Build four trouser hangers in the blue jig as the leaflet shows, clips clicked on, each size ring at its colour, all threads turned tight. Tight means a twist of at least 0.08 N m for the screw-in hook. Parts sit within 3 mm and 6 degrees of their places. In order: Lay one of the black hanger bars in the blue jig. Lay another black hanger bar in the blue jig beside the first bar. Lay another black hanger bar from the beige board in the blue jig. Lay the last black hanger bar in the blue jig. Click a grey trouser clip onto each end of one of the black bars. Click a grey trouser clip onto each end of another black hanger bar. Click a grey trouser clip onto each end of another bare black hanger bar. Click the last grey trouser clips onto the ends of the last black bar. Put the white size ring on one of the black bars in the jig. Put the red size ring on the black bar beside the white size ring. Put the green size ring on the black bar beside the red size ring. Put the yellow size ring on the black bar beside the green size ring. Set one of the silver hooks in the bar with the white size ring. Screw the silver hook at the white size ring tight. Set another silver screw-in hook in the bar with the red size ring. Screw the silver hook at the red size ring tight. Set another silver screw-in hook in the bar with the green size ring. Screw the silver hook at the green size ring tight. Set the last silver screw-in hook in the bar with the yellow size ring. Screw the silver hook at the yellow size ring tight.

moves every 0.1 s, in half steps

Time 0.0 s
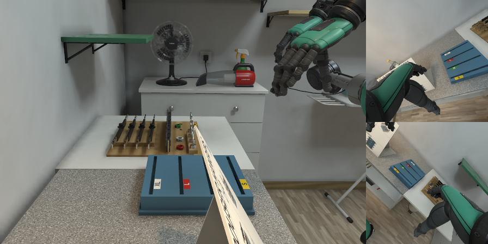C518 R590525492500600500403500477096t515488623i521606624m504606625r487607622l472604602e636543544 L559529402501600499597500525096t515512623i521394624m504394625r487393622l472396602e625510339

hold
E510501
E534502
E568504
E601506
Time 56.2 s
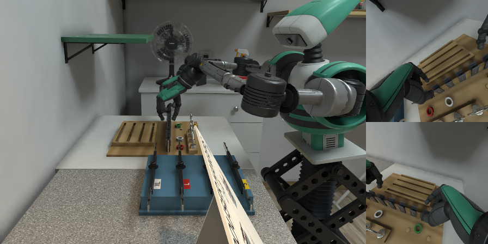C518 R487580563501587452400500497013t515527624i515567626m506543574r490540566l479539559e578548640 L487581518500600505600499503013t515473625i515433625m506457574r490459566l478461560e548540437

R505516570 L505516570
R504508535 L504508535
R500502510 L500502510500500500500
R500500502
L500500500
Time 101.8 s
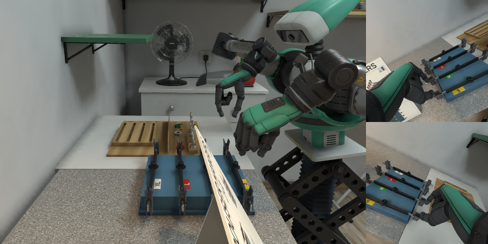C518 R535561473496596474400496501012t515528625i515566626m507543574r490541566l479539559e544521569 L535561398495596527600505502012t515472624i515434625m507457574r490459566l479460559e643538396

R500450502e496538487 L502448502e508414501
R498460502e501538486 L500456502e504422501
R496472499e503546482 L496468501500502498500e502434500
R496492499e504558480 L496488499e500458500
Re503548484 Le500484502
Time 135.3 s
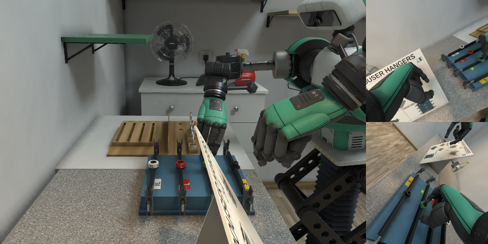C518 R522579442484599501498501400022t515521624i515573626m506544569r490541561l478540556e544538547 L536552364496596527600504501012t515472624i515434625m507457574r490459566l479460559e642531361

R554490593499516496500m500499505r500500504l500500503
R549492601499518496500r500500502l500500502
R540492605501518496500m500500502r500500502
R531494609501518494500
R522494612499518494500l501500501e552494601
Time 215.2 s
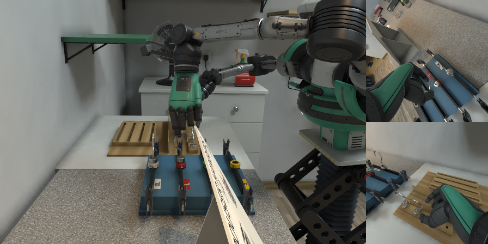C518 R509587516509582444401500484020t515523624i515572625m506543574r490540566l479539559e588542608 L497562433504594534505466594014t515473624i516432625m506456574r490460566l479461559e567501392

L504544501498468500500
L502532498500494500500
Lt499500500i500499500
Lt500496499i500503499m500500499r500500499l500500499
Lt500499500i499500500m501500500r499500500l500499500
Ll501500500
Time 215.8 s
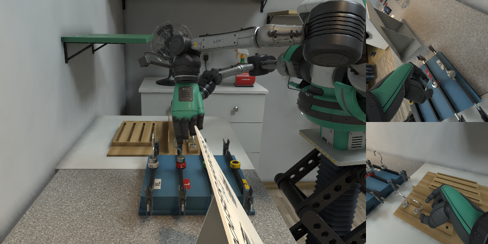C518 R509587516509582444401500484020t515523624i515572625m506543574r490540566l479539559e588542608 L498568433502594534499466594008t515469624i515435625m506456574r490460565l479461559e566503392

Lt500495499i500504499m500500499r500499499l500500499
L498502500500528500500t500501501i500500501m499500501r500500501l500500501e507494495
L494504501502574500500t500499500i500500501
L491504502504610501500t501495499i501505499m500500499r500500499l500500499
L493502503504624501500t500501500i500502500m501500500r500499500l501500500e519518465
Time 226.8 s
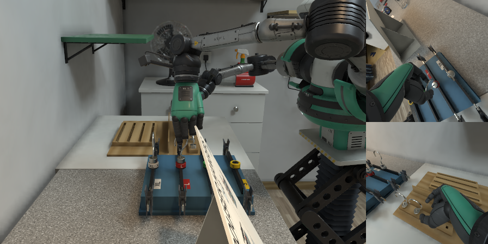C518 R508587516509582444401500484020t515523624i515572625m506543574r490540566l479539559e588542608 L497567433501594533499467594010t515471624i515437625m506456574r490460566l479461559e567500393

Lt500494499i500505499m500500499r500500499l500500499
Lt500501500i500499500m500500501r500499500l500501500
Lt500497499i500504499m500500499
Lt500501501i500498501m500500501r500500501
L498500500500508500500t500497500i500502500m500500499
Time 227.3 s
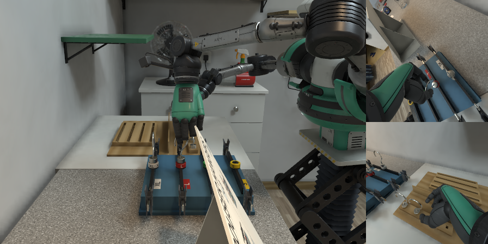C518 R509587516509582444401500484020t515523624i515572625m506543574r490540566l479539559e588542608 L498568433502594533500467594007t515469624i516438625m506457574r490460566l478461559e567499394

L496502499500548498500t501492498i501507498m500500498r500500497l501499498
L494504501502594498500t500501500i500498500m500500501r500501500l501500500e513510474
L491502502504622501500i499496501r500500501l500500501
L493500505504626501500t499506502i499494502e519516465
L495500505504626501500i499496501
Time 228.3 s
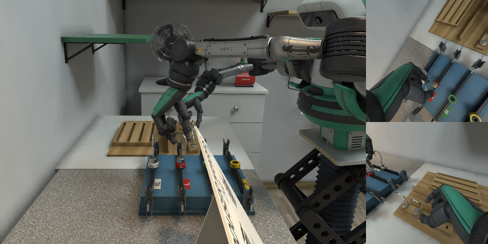C518 R509587516509582444401500484020t515523624i515572625m506543574r490540566l479539559e588542608 L497569434534593485584463461011t515472625i515435626m506457575r490460566l478461560e570510383

L505500505504626501500e485528503
L507500505504628501500t498499499
L507500505504628499500t499499499
L508500503504626499500e473522524
L510500500504626499500e473510527
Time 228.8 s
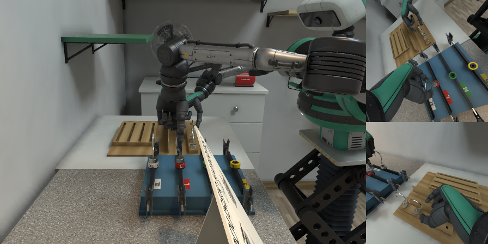C518 R508587516509582444401500484020t515523624i515572625m506543574r490540566l479539559e588543608 L497569435503594465501465406010t514471624i515436626m506457575r490460566l478461560e565517385

L508496499502612500500
L502490500500528500500t500499500
L496482501498436500500t500502500i500498499
L492474499498384502500t500504500i500496500e524474478
L492472499498374502500t501504500i500496500e528464479
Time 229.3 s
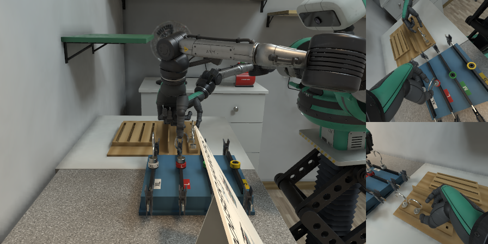C518 R508587516509582444401500484020t515523624i515572625m506543574r490540566l479539559e588542608 L497565434510593466520464409013t514473624i515434625m506457575r490460566l478461560e565515386

L492474497498374502500e528468481
L492476497498374500500e525468486
L495484495498374500500e522468492
L495486493498372502500e519466497
L498494491496372501500e511468506
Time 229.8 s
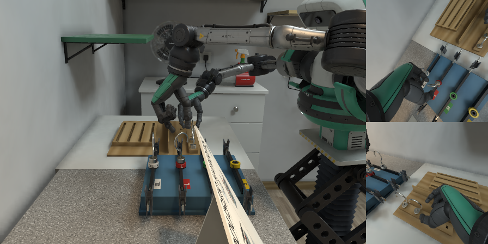C518 R509587516509582444401500484020t515523624i515572625m506543574r490540566l479539559e588542608 L497561434535593492591464479015t515474624i515432625m506457575r490460566l478461560e571507383

L499496494496374499500e505466515
L501500494498374500500
L503500494498372500500e495468528
L503500492496372499500
L505500495496374499500
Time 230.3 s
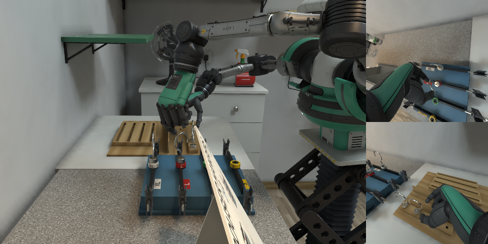C518 R509587516509582444401500484020t515523624i515572625m506543574r490540566l479539559e588542608 L497560433526593524566464566015t515474624i515432625m506457575r490460566l478461560e571499388

L507508495496374499500e481484537
L509518498496382499500t500497500i500503500e481488537
L506532499496422499500i500503499m500500499r500500499
L504544501498476500500t501492498i501508498m500500498r500500498l501499498e486524499
L496532499502544500500t500499500i500501500m500500499r500500499l501500500e499532473
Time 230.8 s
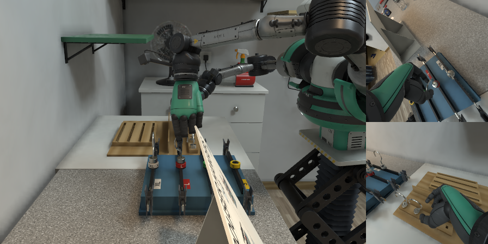C518 R508587516509582444401500484020t515523624i515572625m506543574r490540566l479539559e588543608 L497567433504594533504467594007t516469623i516438624m506457573r490460565l479461559e567499394

L494518501504596501500t500496499i500504499l500500499e509528463
L493504503504622501500t500493498i501507498m500500497r500500497l500500498e519516463
L495502505502626500500t499501500i499499500m500500501r500500501l500500501
L495500507502626500500t499498500i500501500m500500501r499500500l501500500
L497500508504626501500t500494499i501505499m500500498r500499498l500499498e512528470
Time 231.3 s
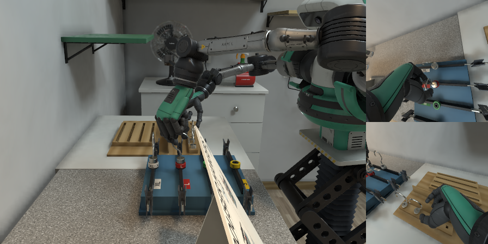C518 R509587516509582444401500484020t515523624i515572625m506543574r490540566l479539559e588542608 L497569434533593514583464542004t516467623i516439624m506457573r490460565l479461559e570505386

L499498506504626501500t501489497i502510497r500500497l501500497e508524477
L501498506504628501500t500490497i501509497r500500497l501500497
L501500508504628501500t499496499i500503499m500500497r500500497l501499498
L502500509504618501500t499502501i499498501m500500497l500500498e490526498
L501498504504576501500t499504502i499496502m500500497r500500497l500500498
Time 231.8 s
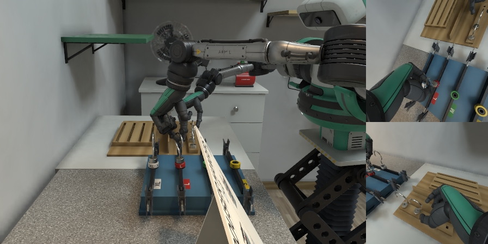C518 R509587516509582444401500484020t515523624i515572625m506543574r490540566l479539559e588542608 L497569434530593480577463447000t517461622i517445623m507457568r490459560l479460554e570512382

L502498502502532500500t499505502i499495502m500500497r500499498l500499498
Lt498504501m500499499l500499499
Lt498501501i500499501m500500501r500499501l500500501
Lt499501500m500500503r500500502l500501502
Lr500500503l500501503
L500500500500508500500t499500500m500500503
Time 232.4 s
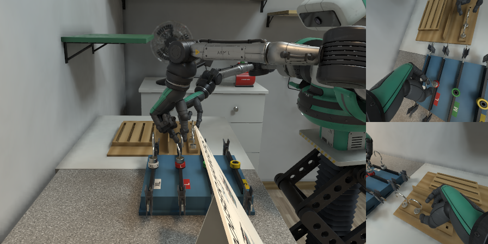C518 R509587516509582444401500484020t515523624i515572625m506543574r490540566l479539559e588543608 L497569434529593478573464442001t517465624i516441625m507456568r490459561l478460555e569513382

L502502500500524500500r500500502
L504502501500536500500m500500502r500501502l501500501
L504502503502542500500t498500500l501500501
L504502503502538498500i500499500m500500501
L504502501500532498500m500500501l500500501
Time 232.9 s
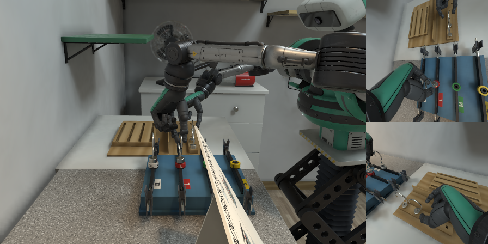C518 R509587516509582444401500484020t515523624i515572625m506543574r490540566l479539559e588543608 L497569434522593472554464424002t518466624i516441625m507457571r490460563l479460557e568515383

L502502500500528500500r500500501
L502502500500526500500
L502500500500522500500e495500505
L502502500500516498500
L502502500500510498500
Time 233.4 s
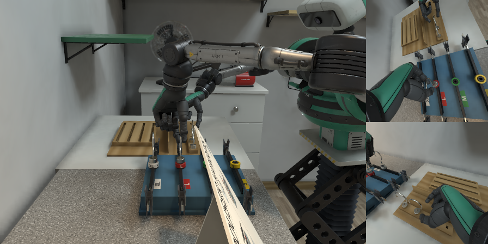C518 R509587516509582444401500484020t515523624i515572625m506543574r490540566l479539559e588543608 L497569434516593468538464415003t519466624i516440625m507456572r490460564l479460558e567516384

L502502500500508500500m500500501
L502500500500508500500
L502500500500510500500
L500500500500500500500
hold
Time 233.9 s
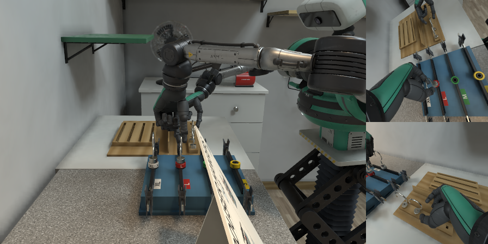C518 R509587516509582444401500484020t515523624i515572625m506543574r490540566l479539559e588543608 L497569434514593468534465413003t521466624i516440625m507457572r490460564l479460558e567516384

hold
hold
hold
R500502498 L500500500500498500500
R502518488 L500500500500484500500t495500500l500500501
R504534476 L500502500500470498500t495503500i500497500m499500501r500500501
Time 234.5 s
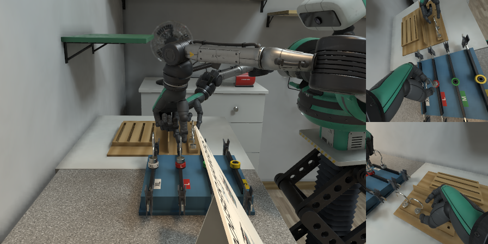C518 R509589514509582444401500484020t515523624i515572625m506543574r490540566l479539559e588543608 L497569434517593469542464416003t519466624i516440625m507457572r490460564l479460558e567516383

R505538474 L498502500500462498500t496505500i500495500m499500502r500500502l500500501
R504532476t500502500i499498500 L498500500498460500500t497505500i499494501l500500501
R504528480t501507500i500492500 L498498500498460500500t498504500m500500501e507488497
R503524482t500502500i500496500 L498498500500460500500t499502500
R502514490t501505499i501495499m500500499r500500499 L498498498500460500500t500501500
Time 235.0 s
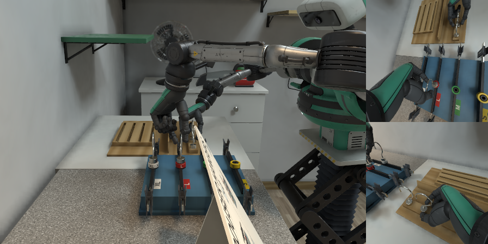C518 R510596509509582444401500484013t515527624i515567625m506543574r490540566l479539559e584547606 L497570434527593476566464434012t515472624i515434626m506456574r490460566l478460559e569514382

Rt499500500i500498500m500501500r500500501 L498496498498458502500
Rt500503500i500497500r500500501 L498490498498458502500e508480499
L498486498498460500500
Rt500503500i500496500 L498476498500460500500
Rt500503500 L498470498500462500500
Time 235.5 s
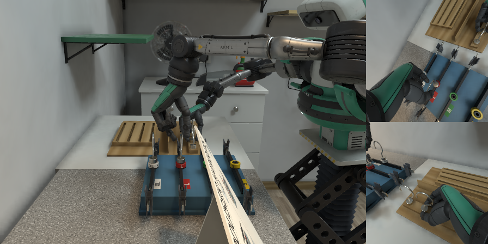C518 R510597509509582444401500484009t515529624i516563625m506544574r490540567l479539559e584547606 L497566434534593487586464465012t515472624i515434626m506456575r490460566l478460559e570511382

Rt500499500i499500500 L498462498500474500500
Rt500504499i500495498m500500499r500500499 L500462500
Rt501510498i502490497m500500497r500500497l501501498 L500472502
Rt501514496i502487496
Rm500500497r500500497l501500497 L500498500
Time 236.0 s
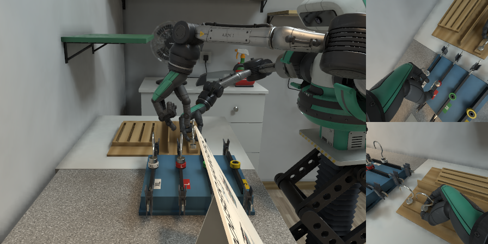C518 R510597509509582444401500484007t515531624i516562625m506544572r490540564l479540557e584547606 L497559434535593490589464472012t515472624i515434626m506456575r490460566l478460559e571508383

Rt501514496i502487496m500500497r500500497l500500498
R500498498t501513496m500500497r500500497l500500498 Lt500498500i500502500
R500488500m500500497r500500497l500500498 Lt501496499i501506498m500500499
R500474500m500500497r500500497l501501498 Lt500498500i500502500m500500499
R500464500 Lm501500500
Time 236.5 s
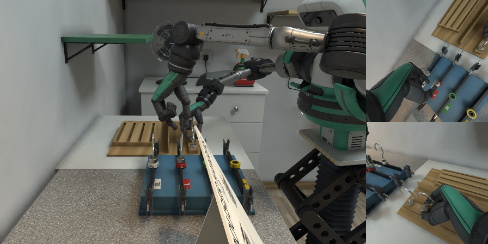C518 R510594509509582444401500484007t515531624i516562625m506544567r490540560l479540554e584547606 L497560434535593490589463472008t515470624i515437625m506456574r490460566l478460559e571508383

R500456500m500500497r500501497l500501498 Lm500500501
R502440500
R500422500498498500500t502513496m500500497l500501498
R500406498 L502494498500498500500
R501396494m500501498r499501499l500501499 L503488494500494500500
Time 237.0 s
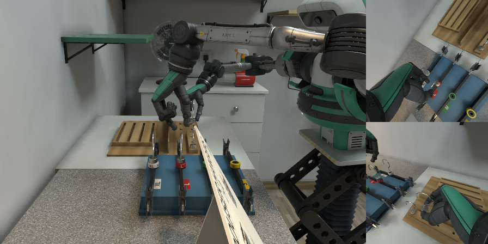C518 R510575508509582443401500483007t515531624i516562625m506544563r490541557l479541551e584543607 L497559434535593490589463473009t515470624i515436626m506456575r490460566l478460559e571508383

R502396478 L510484481500486500500
R504404458500498498500e461476483 L517484464498478502500
R506426434r500502499 L527488444498470502500
R509450418500498500500 L533490431500466500500e548500460
R511478406500498500500 L537494423500462500500e555504457
